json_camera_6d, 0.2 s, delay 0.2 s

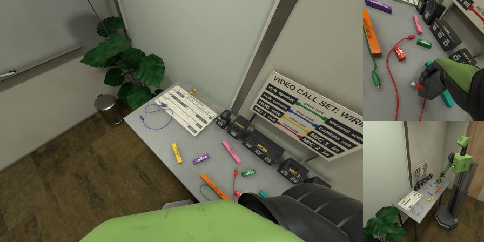R 389 427 700, -5 70 71, 20 -69 70, 18, tips 15 31 124, 24 64 126, 6 64 125, -10 40 64. Base. Head -9 57. Camera 845, 0 -54 -84
{"arm": {"position": [0.389, 0.427, 0.700], "rotation": [-0.979, -0.173, 0.104, 0.196, -0.688, 0.699], "gripper": 0.018, "thumb": [0.015, 0.031, 0.124], "index": [0.024, 0.064, 0.126], "middle": [0.006, 0.064, 0.125], "ring": [-0.010, 0.040, 0.064]}, "base": [0.000, 0.000, 0.000], "head": [-0.150, 1.000]}

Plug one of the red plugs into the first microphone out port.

{"arm": {"position": [0.398, 0.424, 0.691], "rotation": [-0.979, -0.177, 0.098, 0.194, -0.681, 0.706], "gripper": 0.015, "thumb": [0.016, 0.030, 0.124], "index": [0.024, 0.062, 0.126], "middle": [0.006, 0.063, 0.125], "ring": [-0.010, 0.040, 0.066]}, "base": [0.000, 0.000, 0.000], "head": [-0.148, 1.000]}
